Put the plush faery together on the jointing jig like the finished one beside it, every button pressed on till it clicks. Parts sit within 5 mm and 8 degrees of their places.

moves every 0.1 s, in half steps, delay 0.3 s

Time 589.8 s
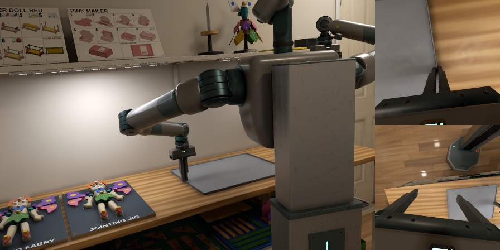C510 R667524625500600500402500480128e734488583 L491637634500600500410500457023e443545567

L500470496e494480502
L501438494
L502408489
L508390468500500500540
L517390434500500500540
L526404404500500500540
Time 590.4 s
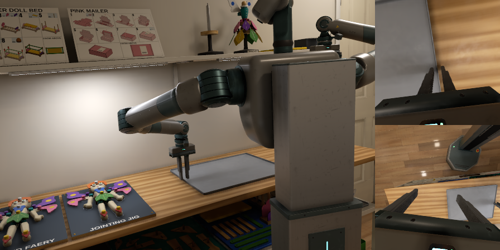C510 R667524625500600500402500480128e734488583 L490633633500600500410500457024e442542567

L531422389500500500540e465466453
L528440396500500500540e471470459
L524458415497500499525
L517474441497500499500
L510486467
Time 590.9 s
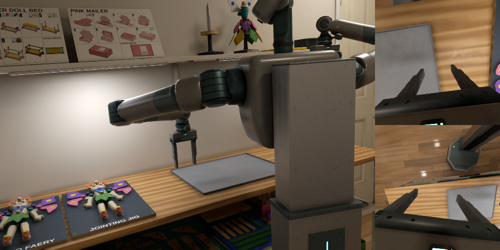C510 R667524625500600500402500480128e734488583 L494612620500600501410500457103e435533560

hold
hold
hold
hold
hold
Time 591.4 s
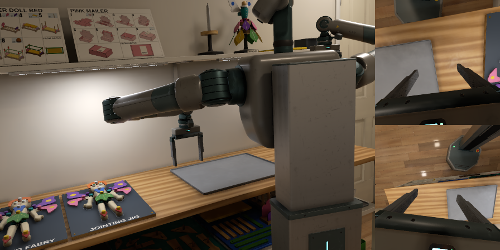C510 R667524625500600500402500480128e734488583 L498606608500600500410500457128e432530555

hold
hold
hold
hold
hold
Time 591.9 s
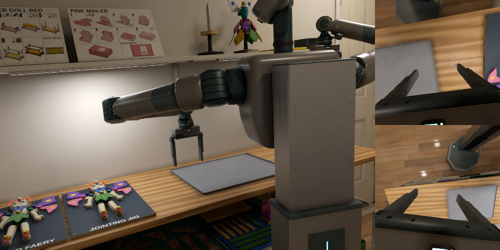C510 R667524625500600500402500480128e734488583 L498606608500600500410500457128e432530555

hold
hold
hold
hold
hold
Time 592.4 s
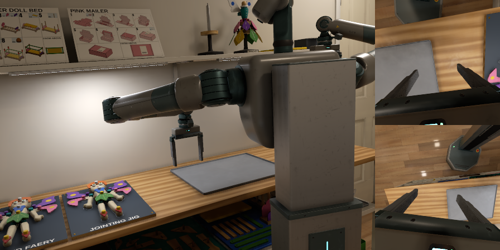C510 R667524625500600500402500480128e734488583 L498606608500600500410500457128e432530555

done
